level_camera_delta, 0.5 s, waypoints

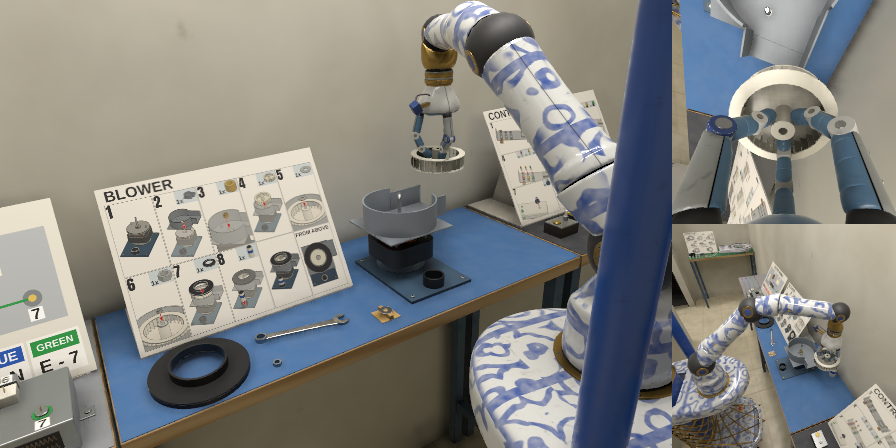R 207 315 1115, -1 100 0, -33 -1 94, 19, tips 0 -18 146, 15 8 145, -15 9 146. Base. Camera 1351, -3 39 92, 100 7 0

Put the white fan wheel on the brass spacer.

R414473392499500500485t500512495i484492491m515490490 B500500500
